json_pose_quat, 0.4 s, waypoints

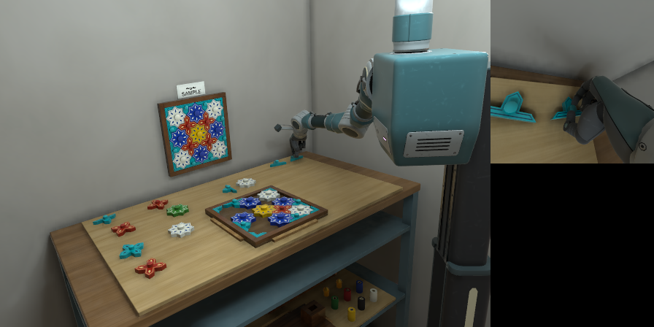R 302 -821 25, 0 0 -100, 18 -98 0, 3, tips 18 33 106, 18 60 108, 6 44 69, -10 41 61, -21 40 55. Base. Camera 292 830 580, 14 -93 -33, -99 -12 -8
{"arm": {"position": [0.302, -0.821, 0.025], "rotation": [0.000, -0.996, -0.092, -0.002], "gripper": 0.003, "thumb": [0.018, 0.033, 0.106], "index": [0.018, 0.060, 0.108], "middle": [0.006, 0.044, 0.069], "ring": [-0.010, 0.041, 0.061], "little": [-0.021, 0.040, 0.055]}, "base": [0.000, 0.000, 0.000]}

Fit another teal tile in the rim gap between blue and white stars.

{"arm": {"position": [0.300, -0.801, 0.065], "rotation": [0.000, -0.988, -0.157, -0.001], "gripper": 0.000, "thumb": [0.018, 0.040, 0.103], "index": [0.019, 0.053, 0.105], "middle": [0.006, 0.044, 0.065], "ring": [-0.010, 0.041, 0.057], "little": [-0.021, 0.040, 0.053]}}
